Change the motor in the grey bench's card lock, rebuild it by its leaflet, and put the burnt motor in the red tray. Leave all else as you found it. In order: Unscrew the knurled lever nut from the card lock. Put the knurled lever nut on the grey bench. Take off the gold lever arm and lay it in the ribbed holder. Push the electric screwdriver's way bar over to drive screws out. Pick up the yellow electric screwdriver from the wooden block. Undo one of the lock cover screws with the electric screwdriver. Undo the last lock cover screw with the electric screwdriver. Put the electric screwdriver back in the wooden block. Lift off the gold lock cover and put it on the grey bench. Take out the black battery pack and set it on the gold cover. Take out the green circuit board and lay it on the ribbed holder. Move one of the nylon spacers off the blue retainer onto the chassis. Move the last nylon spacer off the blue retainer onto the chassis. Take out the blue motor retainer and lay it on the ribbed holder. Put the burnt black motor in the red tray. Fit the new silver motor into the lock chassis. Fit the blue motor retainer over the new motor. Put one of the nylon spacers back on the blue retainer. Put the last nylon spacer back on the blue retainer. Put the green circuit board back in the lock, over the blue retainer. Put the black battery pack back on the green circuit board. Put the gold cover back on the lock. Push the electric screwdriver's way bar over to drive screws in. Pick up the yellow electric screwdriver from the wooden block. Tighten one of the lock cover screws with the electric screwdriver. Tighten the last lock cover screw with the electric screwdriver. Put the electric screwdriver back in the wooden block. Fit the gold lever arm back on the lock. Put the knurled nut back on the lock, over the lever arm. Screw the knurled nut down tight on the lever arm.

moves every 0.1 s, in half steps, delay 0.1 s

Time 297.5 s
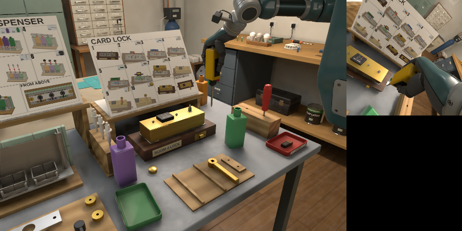C526 R532554460499600498442501582036t515520624i523571625m506571625r490543556l478542551e634509442

R401486452e404490503
R403486450e403492497
R403486452500502502500e402496491
R403488452e403496484
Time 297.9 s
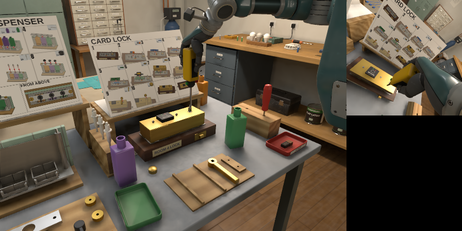C526 R512552450498600498443500582036t515520624i523571625m506571625r490543556l478542551e613507443

R401490452e400496477
R403492452500500502500e401494471
R407496456
R420504460500502502500
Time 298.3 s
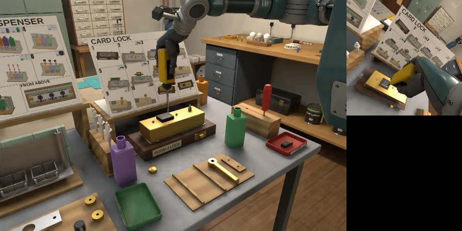C526 R491551441497600498444500583036t515520624i523571625m506571625r490543556l478542551e592506439

R446516471
R472522484
R491516495
hold
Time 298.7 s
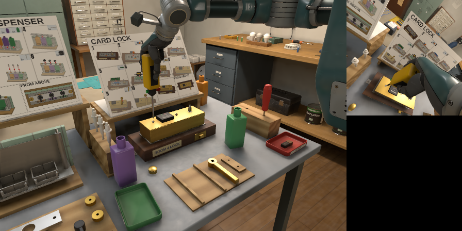C526 R481554436497600498445500583036t515520624i523571625m506571625r490543556l478542551e580508434

hold
hold
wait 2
R499500496
R499502496
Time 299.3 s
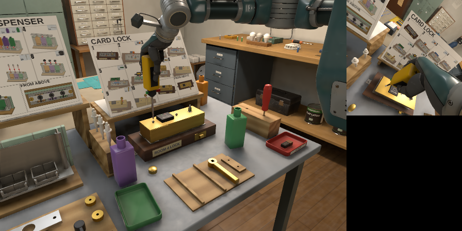C526 R481555437496600498444500583036t515520624i523571625m506571625r490543556l478542551e580508433

R499504496
R502504498500500502500t501529491m500485494
R502502498
R502502498
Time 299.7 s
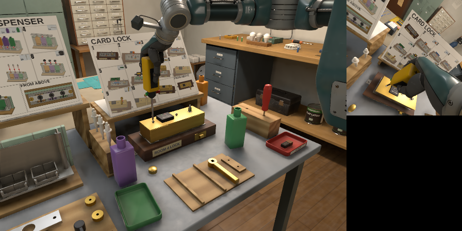C526 R481556436496600498444499583036t515520624i523571625m506571625r490543556l478542551e580509433

hold
R499502496
hold
hold
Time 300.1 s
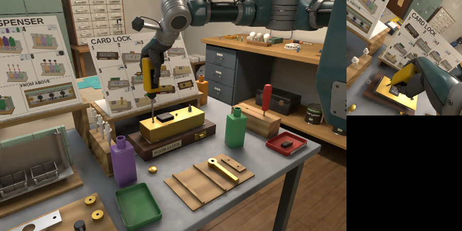C526 R481557436496600498444499583036t514520624i523571625m507571625r490543556l478542551e580510434

hold
R500500498
R500504498
R499510496
R499512496
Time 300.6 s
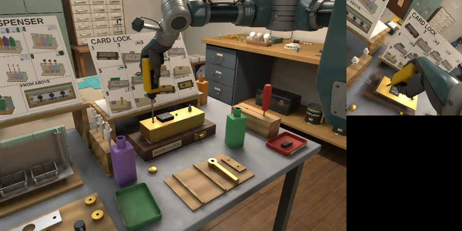C526 R481557436496600498444499583036t514520624i523571625m507571625r490543556l478542551e580510434

R500512498t503529492
R500512498500500498500
hold
hold
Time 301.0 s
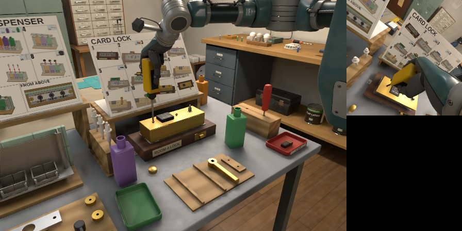C526 R481557436496600498444499583036t513520624i523571625m507571625r490543556l478542551e580510433

hold
Rt505529492
hold
hold
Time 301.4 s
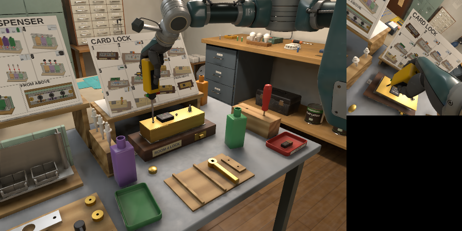C526 R481557436496600498444499583036t514520624i524571625m507571625r490543556l478542551e580510433

hold
R502512498
hold
hold
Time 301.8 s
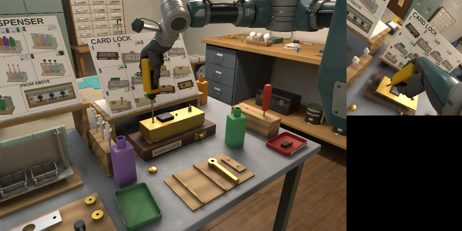C526 R481557436496600498444499583036t514520624i524571625m507571625r490543556l478542551e580511433

hold
hold
hold
hold
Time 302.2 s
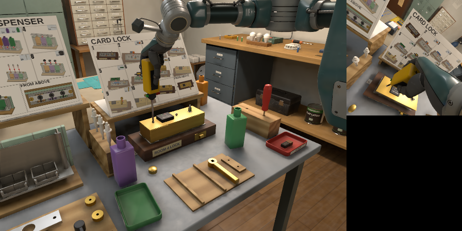C526 R481558436496600498444499583036t514520624i524571625m507571625r490543556l478542551e580511433

hold
R502512498
Rt505529492
hold
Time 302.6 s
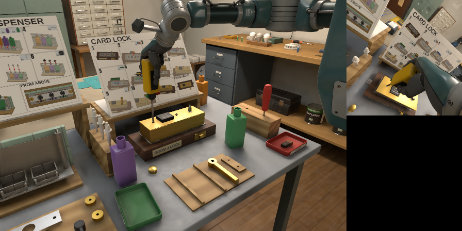C526 R481558436496600498444499583036t514520624i524571625m507571625r490543556l478542551e580511433

hold
hold
hold
hold
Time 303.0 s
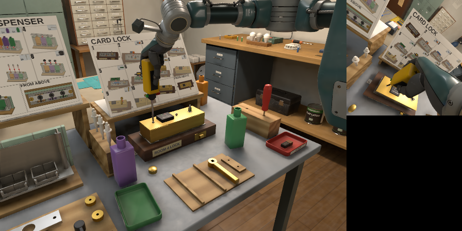C526 R481558436496600498444499583036t515520624i524571625m507571625r490543556l478542551e580511433

R500512498
hold
hold
hold
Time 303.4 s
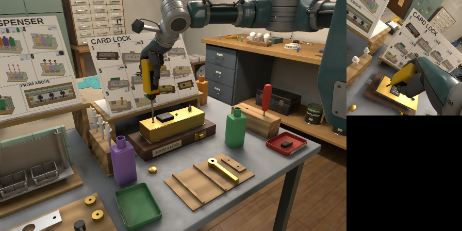C526 R481558436496600498444500583036t515520624i524571625m507571625r490543556l478542551e580511433

hold
hold
hold
R502512498
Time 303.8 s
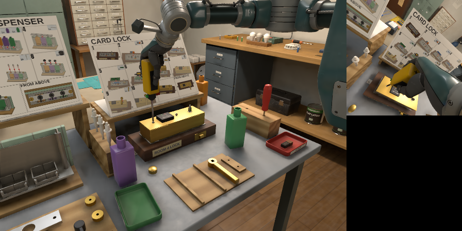C526 R481558436496600498444500583036t515520624i524571625m507571625r490543556l478542551e580511433

hold
hold
hold
hold
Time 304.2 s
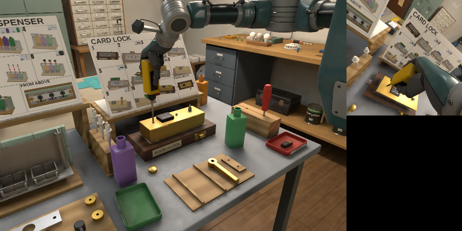C526 R481558436496600498444500583036t515520624i524571625m507571625r490543556l478542551e580511433

hold
hold
R502512498
R502512498
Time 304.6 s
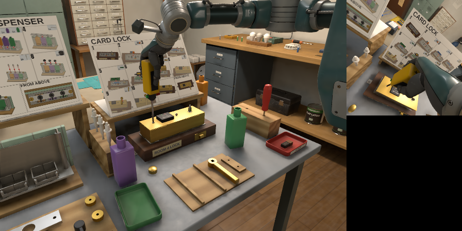C526 R481558436496600498444500583036t513520624i524570625m507572625r490543556l478542551e580511433

Rt510529492i498488497m498484495
hold
Rt514530492m497483495
hold
R504512499502506498500t515530492m497483494
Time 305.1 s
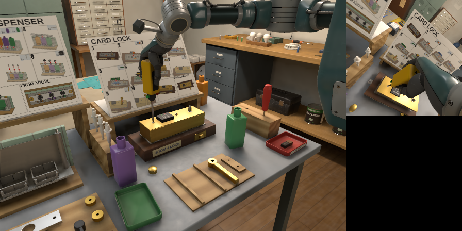C526 R480558436495600497442499582036t509520624i524569625m508572625r490544556l478542551e580511434

hold
R504514499t516530491
hold
Rt517531491
R504512499
Rt518531491
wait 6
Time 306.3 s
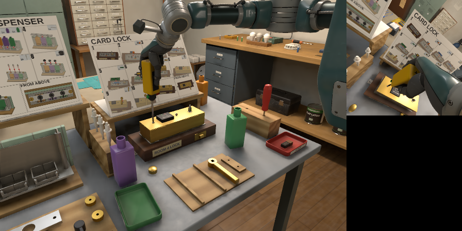C526 R481558436495600497442499582036t511520624i524569625m507572625r490544556l478542551e580511434

hold
hold
R502514500
hold
R502512500
hold
hold
hold
Rt518531490i497488496
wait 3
